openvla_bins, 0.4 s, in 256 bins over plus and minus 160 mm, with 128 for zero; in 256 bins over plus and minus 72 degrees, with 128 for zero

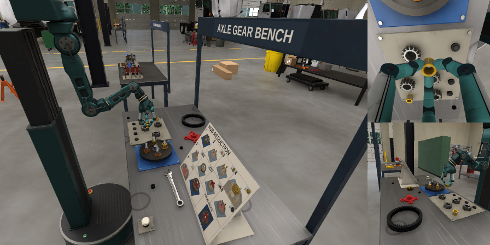R -231 5 1213, -2 87 49, -96 -15 22, 21, tips 0 -18 152, 16 9 152, -17 10 152. Base. Camera 708, 2 -87 -49

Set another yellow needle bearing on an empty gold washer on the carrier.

136 150 61 128 138 134 11 128 126 129 130 129 129 126 129 129 128 128 128
